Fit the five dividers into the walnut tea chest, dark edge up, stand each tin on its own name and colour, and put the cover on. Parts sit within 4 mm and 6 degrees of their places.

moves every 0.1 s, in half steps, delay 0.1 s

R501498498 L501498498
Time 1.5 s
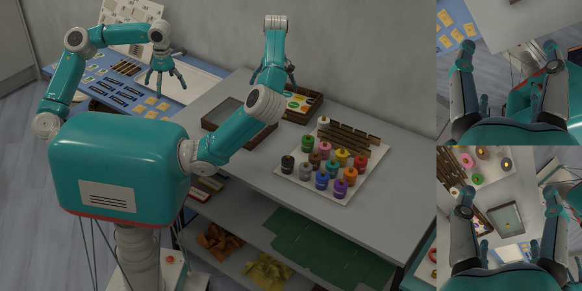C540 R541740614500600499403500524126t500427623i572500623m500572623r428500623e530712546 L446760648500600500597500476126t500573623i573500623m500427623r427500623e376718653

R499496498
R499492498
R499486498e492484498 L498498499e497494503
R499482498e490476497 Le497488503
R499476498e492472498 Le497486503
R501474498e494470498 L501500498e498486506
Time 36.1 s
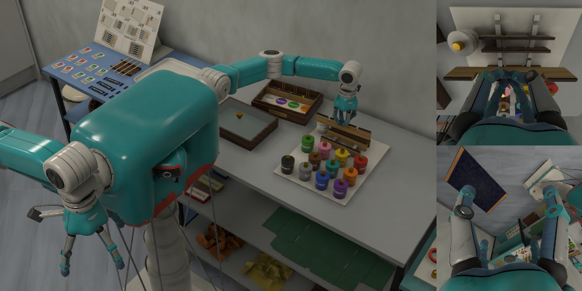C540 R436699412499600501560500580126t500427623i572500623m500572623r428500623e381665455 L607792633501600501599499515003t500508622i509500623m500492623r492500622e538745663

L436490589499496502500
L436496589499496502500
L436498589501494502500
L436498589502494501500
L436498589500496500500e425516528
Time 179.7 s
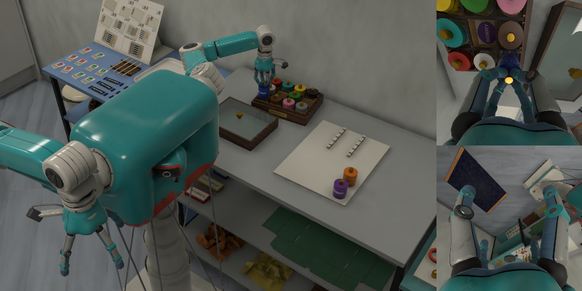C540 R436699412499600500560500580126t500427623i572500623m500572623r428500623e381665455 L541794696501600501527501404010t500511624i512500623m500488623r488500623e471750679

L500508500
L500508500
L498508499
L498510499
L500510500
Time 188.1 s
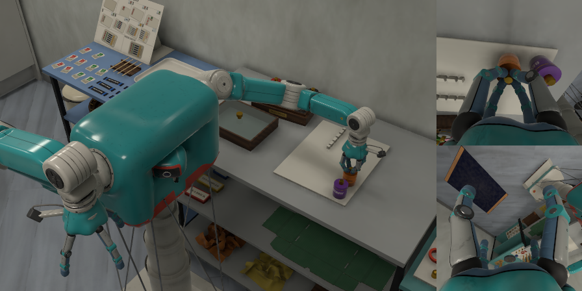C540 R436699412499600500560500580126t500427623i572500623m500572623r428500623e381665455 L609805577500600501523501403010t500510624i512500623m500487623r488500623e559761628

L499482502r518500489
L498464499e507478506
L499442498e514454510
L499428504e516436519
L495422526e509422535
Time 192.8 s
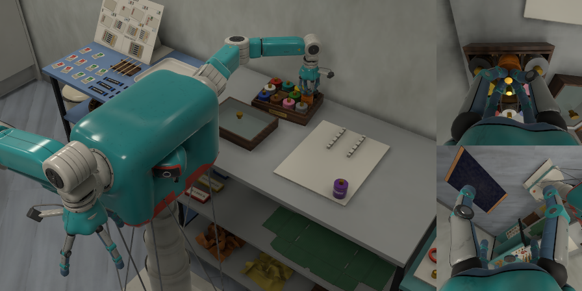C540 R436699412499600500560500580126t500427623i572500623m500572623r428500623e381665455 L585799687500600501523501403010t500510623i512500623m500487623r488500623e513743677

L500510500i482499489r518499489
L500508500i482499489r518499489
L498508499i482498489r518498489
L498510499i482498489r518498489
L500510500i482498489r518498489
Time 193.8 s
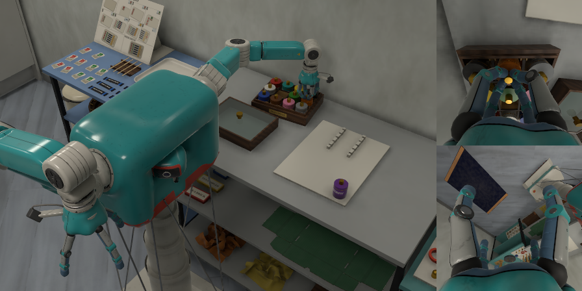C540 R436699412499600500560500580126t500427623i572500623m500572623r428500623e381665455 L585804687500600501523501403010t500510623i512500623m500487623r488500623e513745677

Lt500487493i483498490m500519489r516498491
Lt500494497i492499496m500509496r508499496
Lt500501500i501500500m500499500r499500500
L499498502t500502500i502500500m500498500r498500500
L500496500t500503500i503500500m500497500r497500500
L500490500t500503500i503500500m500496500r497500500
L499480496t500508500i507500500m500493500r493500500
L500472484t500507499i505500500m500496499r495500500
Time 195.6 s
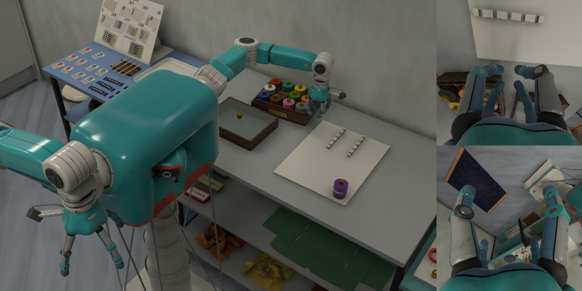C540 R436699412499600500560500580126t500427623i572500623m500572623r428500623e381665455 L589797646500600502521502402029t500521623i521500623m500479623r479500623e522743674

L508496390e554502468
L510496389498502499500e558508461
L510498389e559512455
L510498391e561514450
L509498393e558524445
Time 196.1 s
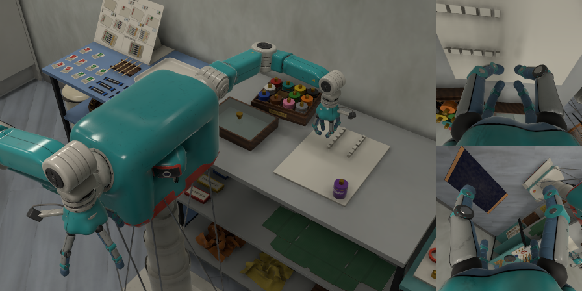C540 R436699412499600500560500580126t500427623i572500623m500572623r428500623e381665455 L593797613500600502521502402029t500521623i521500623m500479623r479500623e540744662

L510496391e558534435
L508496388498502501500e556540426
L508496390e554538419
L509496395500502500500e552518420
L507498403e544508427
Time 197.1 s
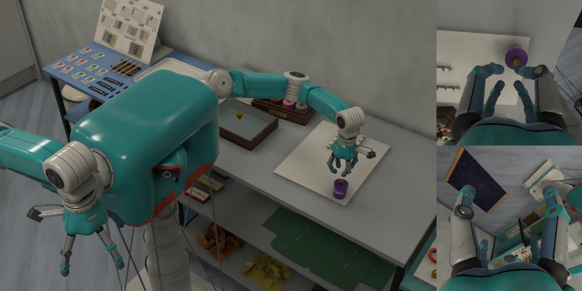C540 R436699412499600500560500580126t500427623i572500623m500572623r428500623e381665455 L597797567500600501520501402029t500521623i521500623m500479623r479500623e562753629

L500500484
L500498494
hold
hold
hold
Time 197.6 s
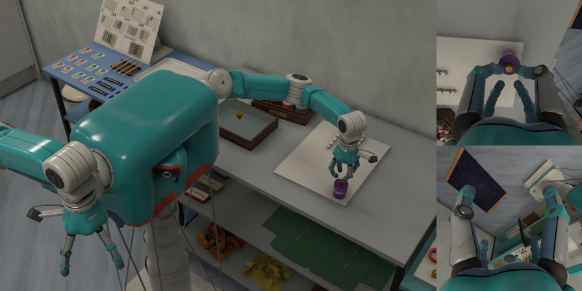C540 R436699412499600500560500580126t500427623i572500623m500572623r428500623e381665455 L598797563500600501520501402029t500521623i521500623m500479623r479500623e564753625

hold
hold
L499498502
hold
L499498502
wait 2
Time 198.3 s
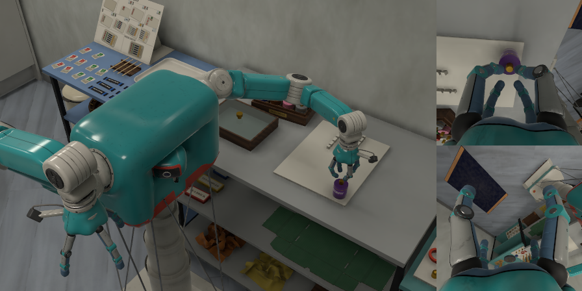C540 R436699412499600500560500580126t500427623i572500623m500572623r428500623e381665455 L598798563500600501520501402029t500521623i521500623m500479623r479500623e564753626

hold
Le497514497
Le492530492
Le489540487
Le489536487
L498500501
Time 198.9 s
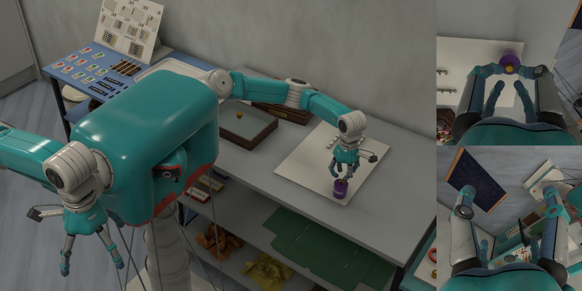C540 R436699412499600500560500580126t500427623i572500623m500572623r428500623e381665455 L598798563500600501520501402029t500521623i521500623m500479623r479500623e562760623

hold
hold
hold
L500510500
L498522499e500494506
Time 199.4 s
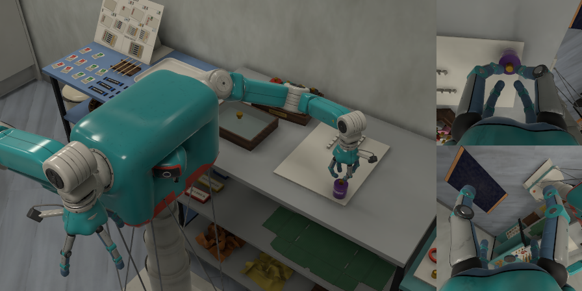C540 R436699412499600500560500580126t500427623i572500623m500572623r428500623e381665455 L598799563500600501520501402029t500521623i521500623m500479623r479500623e561761623

L498528499e503484511
L500524500t500496500i496500500m500504500r504500500e504484509
L498522499i495500500m500505500e501494504
L498514499t500496500i495500500m500505500r505500500
L500506500t500496500i495500500m500506500r505500500
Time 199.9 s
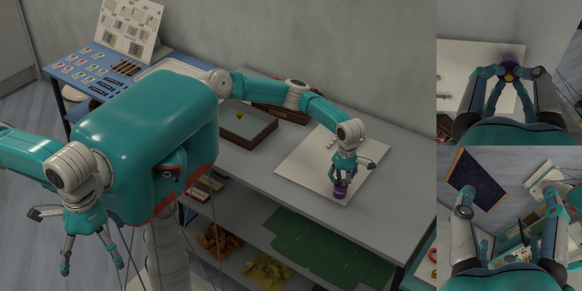C540 R436699412499600500560500580126t500427623i572500623m500572623r428500623e381665455 L598805563500600501520501402021t500517623i517500623m500483623r483500623e562758625

Lt500496500i495500500m500506500r505500500
Lt500496500i495500500m500506500r505500500
Lt500496500i494500500m500506500r505500500
L498500501t500498499i495500498m500505498r504500498
Lt500493496i488500493m500512493r511500493
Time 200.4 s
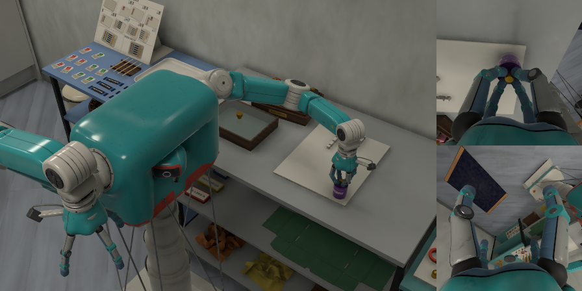C540 R436699412499600500560500580126t500427623i572500623m500572623r428500623e381665455 L598805563500600501520501402013t500514624i513500624m500488625r487500624e562758625

L498502501499500502500t500488493i481500488m500519488r518500489
Lt500487492i480500487m500520487r519500488
Li481500488m500519488
L498496499
L500482500r518500489
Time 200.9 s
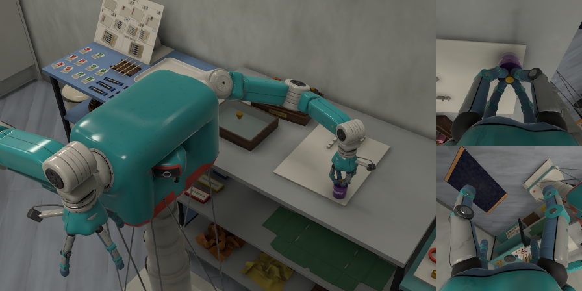C540 R436699412499600500560500580126t500427623i572500623m500572623r428500623e381665455 L597806563499600501520501402010t500513622i512500623m500489623r488500623e562759625

L500466500
L499444502
L499428504e514450510
L495420519e513424530
L489424543e500430549
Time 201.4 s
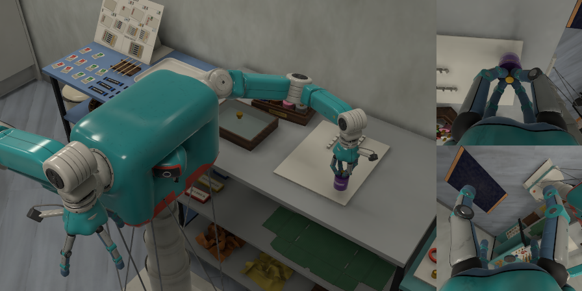C540 R436699412499600500560500580126t500427623i572500623m500572623r428500623e381665455 L597791565499600501520501402010t500513622i512500623m500489623r488500623e564748628

L480444571500502500500e482444568
L476466593e465452586
L475484605500500500500
L474492607
L474496601
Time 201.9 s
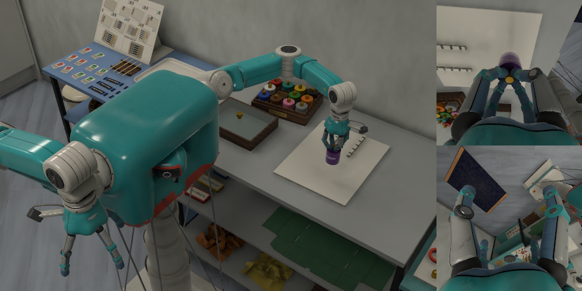C540 R436699412499600500560500580126t500427623i572500623m500572623r428500623e381665455 L592783586500600501519501402010t500513622i512500623m500489623r488500623e557736645

L475496595
L478496585e436348531
L478498577e445326490
L480498577500500500500e448348468
L479498590e449384466
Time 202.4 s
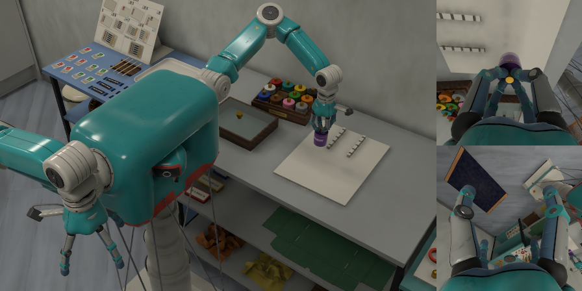C540 R436699412499600500560500580126t500427623i572500623m500572623r428500623e381665455 L584784611499600501519501402010t500513622i512500623m500489623r488500622e538696654

L478496602
L476496607501500498500
L474496607
L473498605i482501488r518501489
L475498605i482501488r518501489
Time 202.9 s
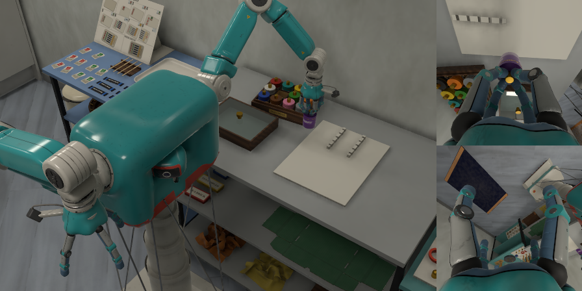C540 R436699412499600500560500580126t500427623i572500623m500572623r428500623e381665455 L577783639500600501519501402010t500513622i512500623m500489623r488500622e526680651

L474498607i482501489r518501489
L472498606i482501489r518501489
L472498606i482501489r518501489
L475500605500500500500i482501489r518501489
L475500605i482501489r518501489
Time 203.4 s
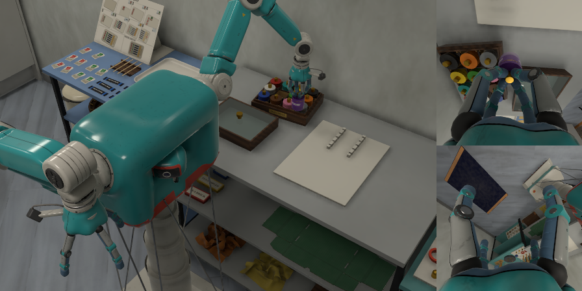C540 R436699412499600500560500580126t500427623i572500623m500572623r428500623e381665455 L570783667500600501519501402010t500513622i512500623m500489623r488500622e518680655

L475500605i482502489r518502489
L473500603i482502489r518502489
L475504597i482502489r518502489
L480510586501502498500i482502489r518502489
L483516574i482502489r518502489
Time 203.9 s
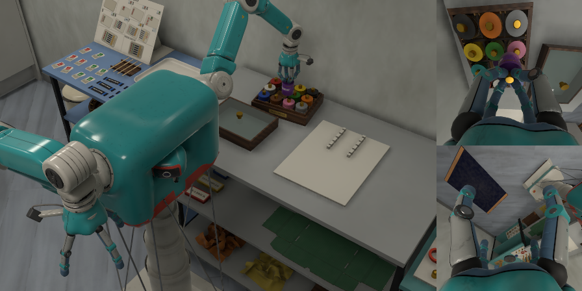C540 R436699412499600500560500580126t500427623i572500623m500572623r428500623e381665455 L563785694500600501519501402010t500513622i512500623m500489623r488500622e516686661

L486526552i482502489r518502489
L492532531i482502489r518502489
L498532514i482502489r518502489
L499526504i482502489r518502489
L500512500i482502489r518502489
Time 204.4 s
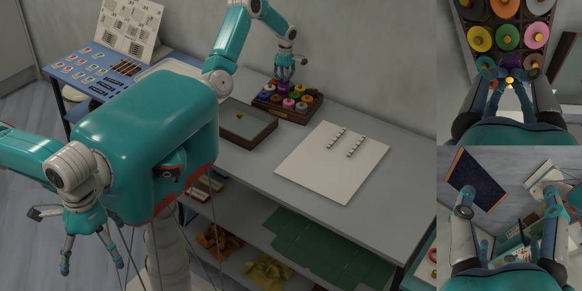C540 R436699412499600500560500580126t500427623i572500623m500572623r428500623e381665455 L561793702500600501518501402010t500513622i512500623m500489623r488500622e520692664

L498502499i482502489r518502489
Li482502489r518502489
Li482502489r518502489
Li482502489r518502489
Li482502489r518502489
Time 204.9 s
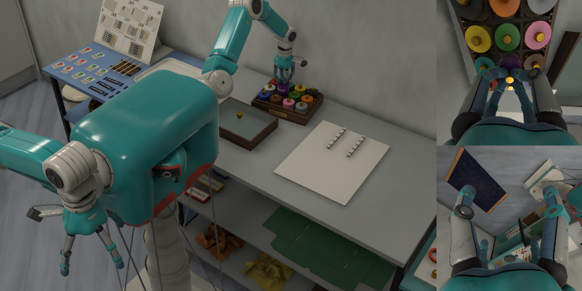C540 R436699412499600500560500580126t500427623i572500623m500572623r428500623e381665455 L560793702500600501518501402010t500513622i512500623m500489623r488500622e520692664

L500498500i482502489r518502489
Li482502489r518502489
Li482502489r518502489
Li482502489r518502489
L498498501i482502489r518502489
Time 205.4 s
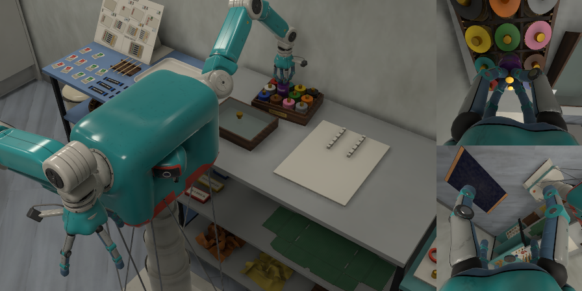C540 R436699412499600500560500580126t500427623i572500623m500572623r428500623e381665455 L560793702500600501518501402010t500513622i512500623m500489623r488500622e520692664

L495498505501500502500i482503489r518503489
L495498505i482503489r518503489
L497498503501500502500i482503490r518503489
Li482503490r518503489
Li482503489r518503489
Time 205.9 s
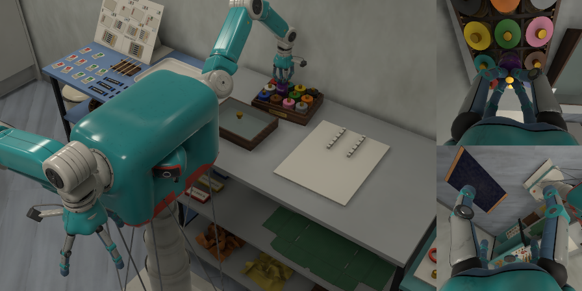C540 R436699412499600500560500580126t500427623i572500623m500572623r428500623e381665455 L560793703499600502518502402010t500513622i512500623m500489623r488500622e521692664

Li482503489r518503489
Li482503489r518503489
Li482503489r518503489
Li482503489r518503489
Li482503489r518503489
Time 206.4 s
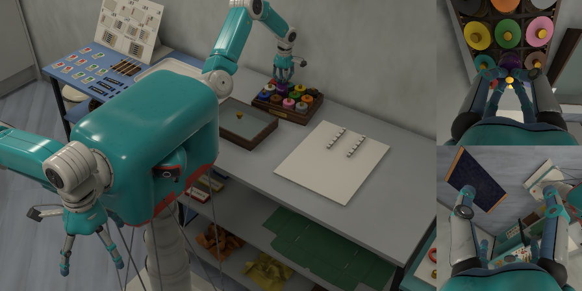C540 R436699412499600500560500580126t500427623i572500623m500572623r428500623e381665455 L560793703499600502518502402010t500513622i512500623m500489623r488500622e521692664

Li482503489r518503489
L502496501i482503489r518503489
L502498501i482503489r518503489
L500504500t500487493i482503489r518503489
L500508500i482503489r518503489
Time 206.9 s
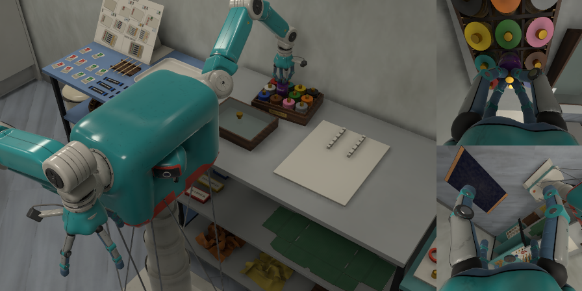C540 R436699412499600500560500580126t500427623i572500623m500572623r428500623e381665455 L560793703499600502518502402010t500513622i512500623m500489623r488500622e521693664

L500508500i482503490r518503490
L500508500i482503489r518503489
L501510498i482503489r518503489
L500510500i482503489r518503489
L498510499i482503489r518503489
